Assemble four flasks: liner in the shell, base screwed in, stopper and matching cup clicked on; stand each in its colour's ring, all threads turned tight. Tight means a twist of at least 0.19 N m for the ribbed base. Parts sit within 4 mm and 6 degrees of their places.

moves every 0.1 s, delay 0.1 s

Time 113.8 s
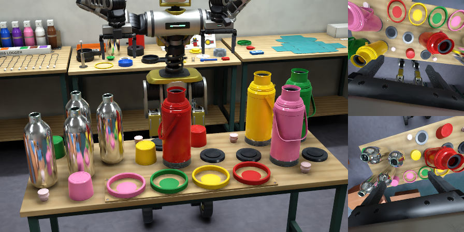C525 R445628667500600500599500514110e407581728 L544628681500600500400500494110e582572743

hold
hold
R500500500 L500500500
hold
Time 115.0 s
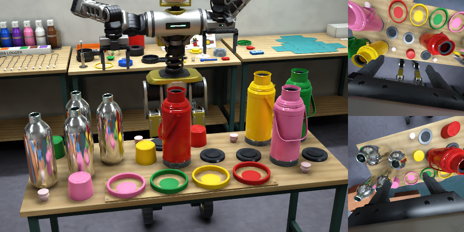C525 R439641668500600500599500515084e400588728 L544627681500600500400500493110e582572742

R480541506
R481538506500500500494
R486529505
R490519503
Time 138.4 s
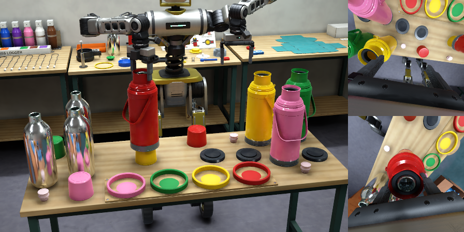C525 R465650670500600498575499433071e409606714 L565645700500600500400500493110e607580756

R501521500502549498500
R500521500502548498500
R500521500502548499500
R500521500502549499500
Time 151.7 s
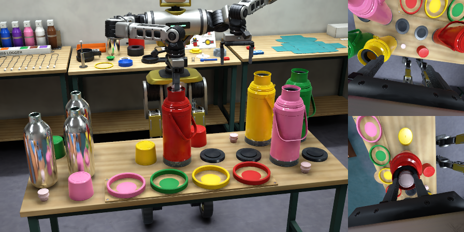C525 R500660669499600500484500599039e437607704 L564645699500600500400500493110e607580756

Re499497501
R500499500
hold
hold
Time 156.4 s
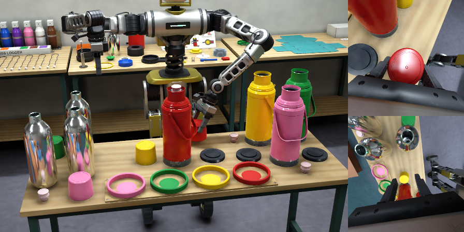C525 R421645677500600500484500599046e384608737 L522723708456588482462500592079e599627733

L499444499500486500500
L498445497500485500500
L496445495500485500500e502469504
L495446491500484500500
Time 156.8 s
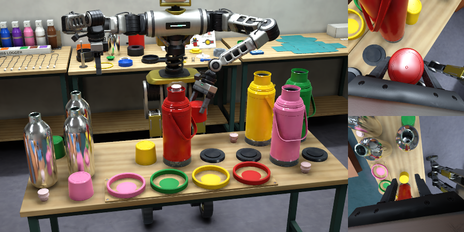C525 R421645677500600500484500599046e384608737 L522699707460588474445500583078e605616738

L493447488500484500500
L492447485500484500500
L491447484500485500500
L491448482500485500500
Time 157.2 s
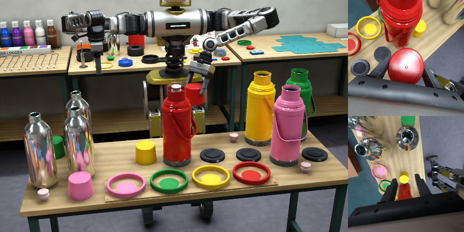C525 R421645677500600500484500599046e384608737 L519676703468588465426500568078e603603738

L490450479500484500500e481470498
L488452476500484500500e477471496
L485455473500485500500e473475494
L482463467500485500500e468482490
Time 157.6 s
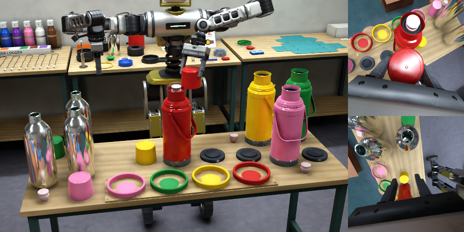C525 R421645677500600500484500599046e384608737 L515654694477588459413500549078e595591737

L480473461499485500500e462488487
L477486457499485500500
L477497457499487500500
L481505464500490500500
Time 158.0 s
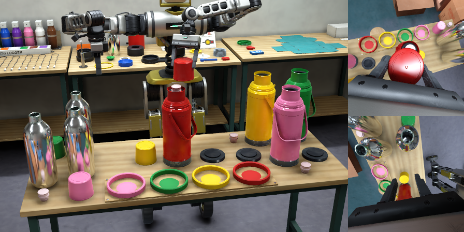C525 R421645677500600500484500599046e384609737 L506642678487588455404500528078e579585732

L487506474499494501500
L494505487
L499502496
L500501500500500500500
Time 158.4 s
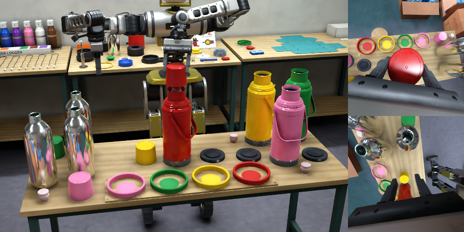C525 R421645677500600500484500599046e384609737 L500643667491588453402500518078e568588727

L500500500
hold
hold
L500503500500500499500
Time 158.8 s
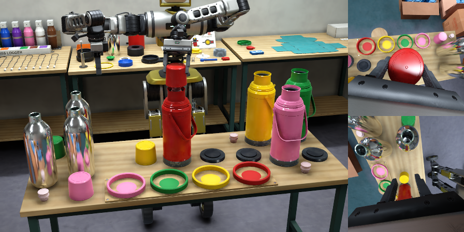C525 R421645677500600500484500599046e384609737 L500643667491588453402500518078e568588727

L500508499
L500516499500500499500
L501522500
L501525500
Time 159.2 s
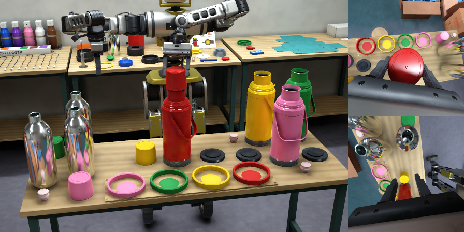C525 R421645677500600500484500599046e384609737 L500648667492588453402501518078e567590726

L500523500
L500520500
L500518500500500500492
L500519500
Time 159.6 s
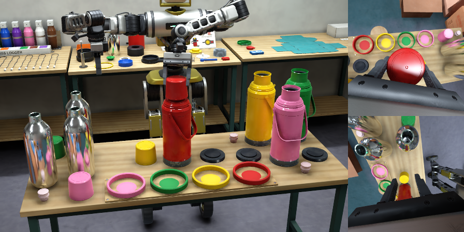C525 R421645677500600500484500599046e384609737 L500658667492588453402501518082e567594725

L500521500500500500492
L500518501
hold
hold
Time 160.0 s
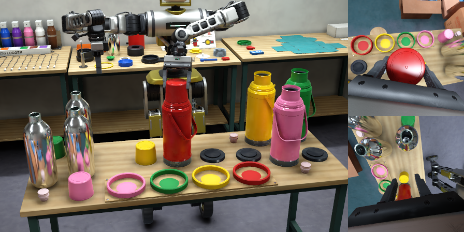C525 R421645678500600499484501599046e384608737 L500660667491587451402501518084e567596724

hold
hold
L503498498
L509481495503499500500
L521469488501496500500
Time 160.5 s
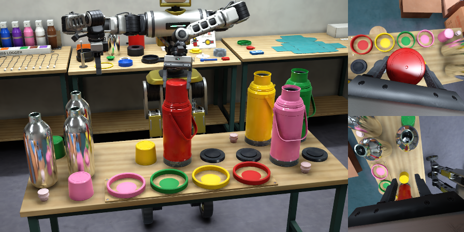C525 R421645677500600500484500599046e384609737 L500660666491588453402500518085e568596724

L531466484498493500500e515484509
L541477480498492500500
L547484477499491500500
L550489476499490500500
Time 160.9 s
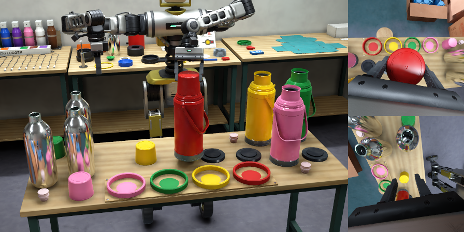C525 R421645677500600499484500599046e384608737 L515649659496588453400500508085e574592727

L550491478499489499500
L550492478499489499500
L549491478499490500500
L549489479499490500500
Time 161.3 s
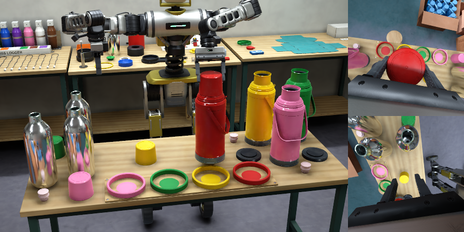C525 R421645677500600500484500599046e384608737 L537647648504588452400501493085e581593729

L549487479499490500500
L549487479499490500500
L548489479499490500500
L547494480499490500500
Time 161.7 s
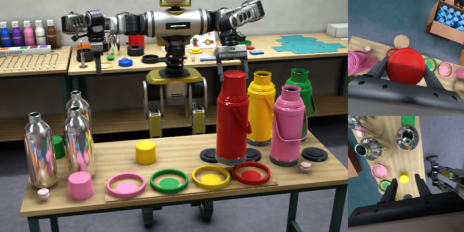C525 R421645677500600500484500599046e384608737 L558643639511588453402500478085e585595729

L543501482499491500500
L532508487499493499500
L520514492499495499500
L509512496
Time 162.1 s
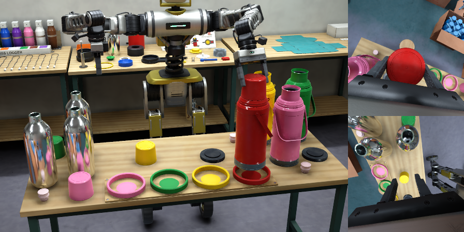C525 R421645677500600500484500599046e384608737 L574645632517587454406501467085e583599727

L503508499
L500502501
hold
L500498501
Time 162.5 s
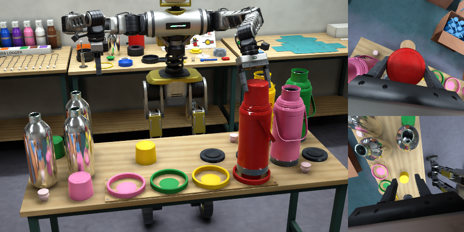C525 R421645677500600500484500599046e384608737 L576649631518587454406501465085e583602727

hold
hold
hold
L498503502
L497509502
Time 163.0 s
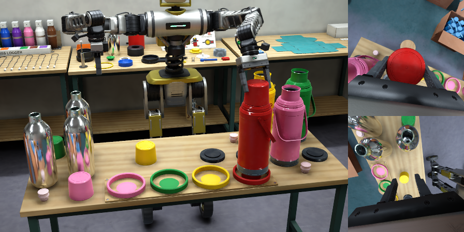C525 R421645677500600500484500599046e384608737 L576649631518587454406501465085e583602727

L498515502
L499517501
L500514501
L500509501
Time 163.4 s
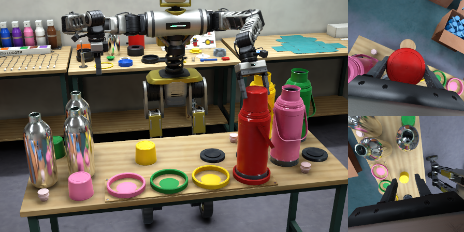C525 R421645677500600500484500599046e384608737 L575657631518587454406501465085e585605727

L499502501
L499501501
L499501501
hold
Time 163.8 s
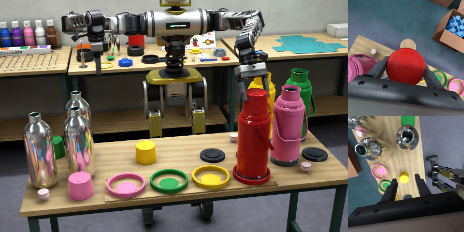C525 R421645677500600500484500599046e384608737 L576658631518587454406501465085e585606726

hold
hold
L500501500500500500522
L500500500
hold
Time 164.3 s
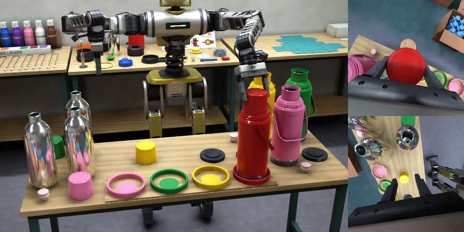C525 R421645677500600500484500599046e384608737 L576658632518587454406501465102e585606726

L500499500
hold
hold
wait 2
R491506501501497496505 L500489500500500501500
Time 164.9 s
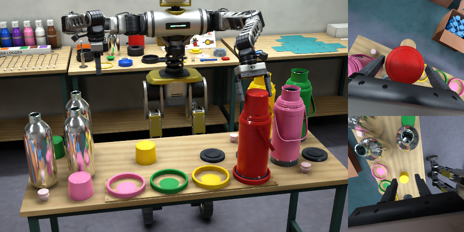C525 R421645677500600500484500599046e384608737 L575658632518587454406501465107e585606727

R480513502502493493511 L500478501
R469520504502491490500 L500471504e500483503
R462524505503489489507 L502473509502500501500
R459526505504489489500 L505479520505500502500
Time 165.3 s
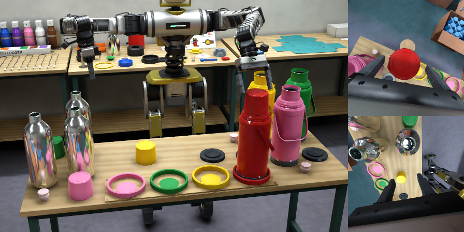C525 R411651679511599503474500597064e381612742 L576649633517587454406500465107e585602727

R461524505504489489504 L508488531509500503500
R470519505503490490500 L511495541511500504500
R479513503503491492500 L512500547512500505500
R490507502 L512502550512500505500
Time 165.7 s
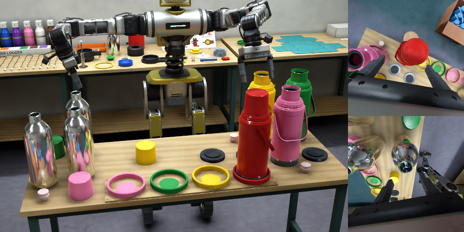C525 R396661681525596511459500591068e378616746 L579644647513593465406500466107e593596733

L512502550513500505500
R500500500 L512501551513500505500
L512500551513500504500
L512500549513500504500e521498525
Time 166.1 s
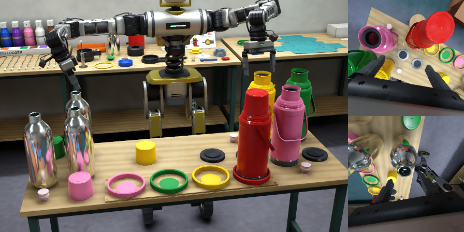C525 R395662681527595513457500590068e379616746 L584645668506598482406499466107e606595744

L511500546512500505500e518498523
L509501537510500504500
L506501525508500502500
L503500512
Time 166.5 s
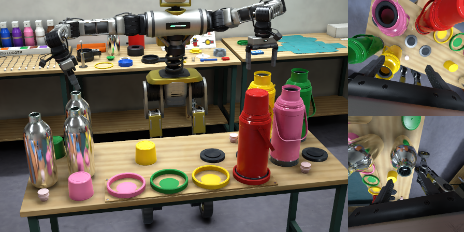C525 R395661681527596513457500590068e379616746 L589645686500600497406500466107e614595754

L501500504502499501500
hold
L500501500500500500500
hold
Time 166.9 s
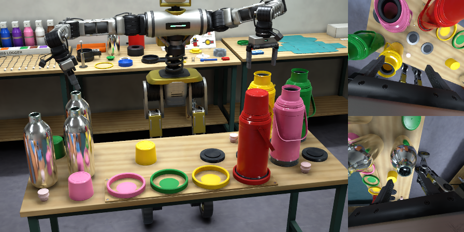C525 R395662681527596513457500590068e379616746 L589645688499600500406500465107e615595755

hold
R499510500
R499521500
R499525500500499500500
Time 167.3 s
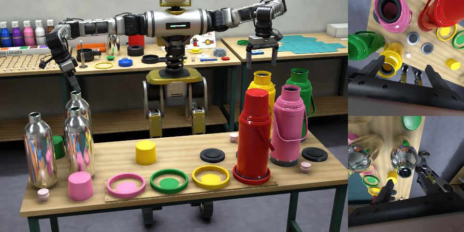C525 R395664681527596513457500590068e378616746 L589645688500600500406500465107e615595755

R500522500
R500515500
R500509500500500500460
R500505500500501500460
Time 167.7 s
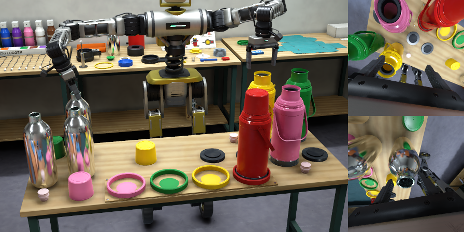C525 R395672681527596513456500590068e378618746 L589645688500600500406500465107e615595755

R500503500500500500460
R500501500500500500460
R500501500500500500490
R500501500500500500490
R500501500500500500490
hold
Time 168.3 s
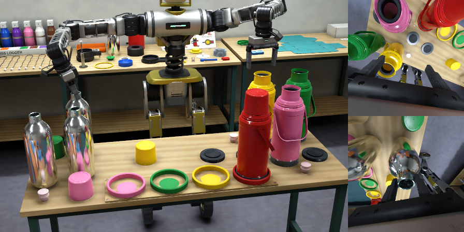C525 R395673681527596513456500590043e378618746 L589645688500600500406500465107e615595755

hold
R503489500e500494501 Le500500500
R509476500
R523465499
R535463499
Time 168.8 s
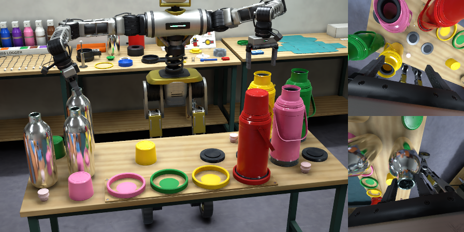C525 R397667681526596513456499590043e379617746 L589645688500600500406500465107e615595755

R545467498
R550474497
R554480497
R555483498
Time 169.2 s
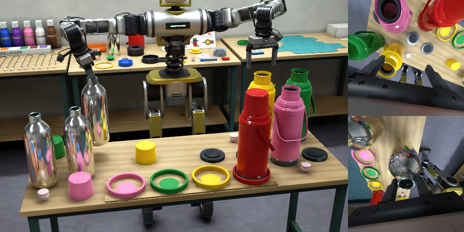C525 R417655680526596513456499590043e381614742 L589645688500600500406500465107e615595755

R555486498e513490482
R556488498e517489478
R556492497e520491476
R557495498e522492476
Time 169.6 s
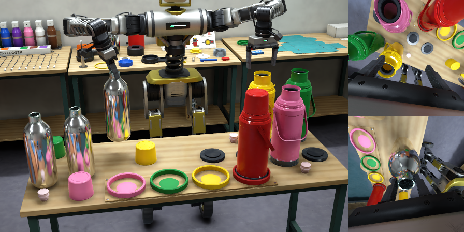C525 R441650679526596513456500590043e387610733 L589645688500600500406500465107e615595755

R556497498
R556498498
R557498498
R557498498
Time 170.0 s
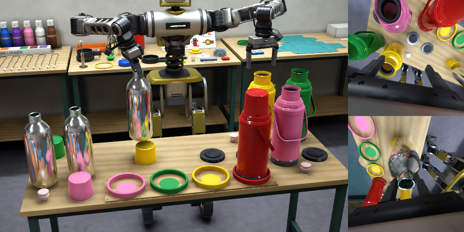C525 R465649678526596513456500590043e398607722 L589645688500600500406500465107e615595755

R556499498
R556499498
R556499498
R557499498
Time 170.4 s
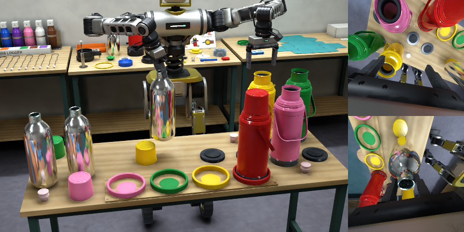C525 R489649677526596513456499590043e414605712 L589645688500600500406500465107e615595755

R557500498e547494487
R557501499
R556502499
R555506499
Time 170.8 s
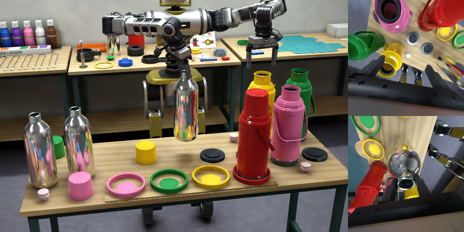C525 R514650676526596513456500590043e434603705 L589645688500600500406500465107e615595755

R553511498
R548517499
R535521499
R521523499
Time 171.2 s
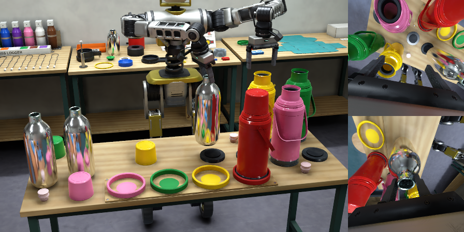C525 R536656676526596513456500590043e457606705 L589645688500600500406500465107e615595755

R509519498
R503512500
R500505500
hold
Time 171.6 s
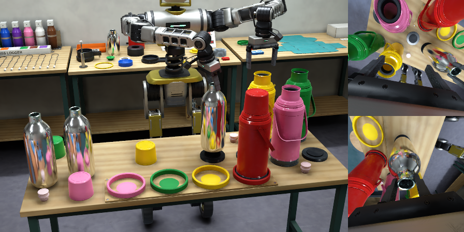C525 R540664675527596513456500590043e463611705 L589645688500600500406500465107e615595755

hold
hold
R500501500
R500504499
R499507500
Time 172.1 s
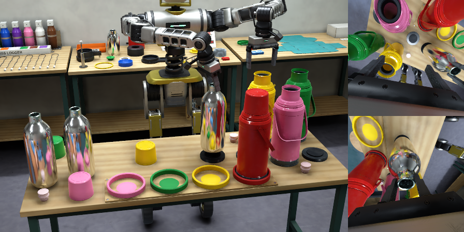C525 R540664675526596513456500590043e464611705 L589645688500600500406500465107e615595755

R499507500
R500506500
R500504500500500500524
R500502501
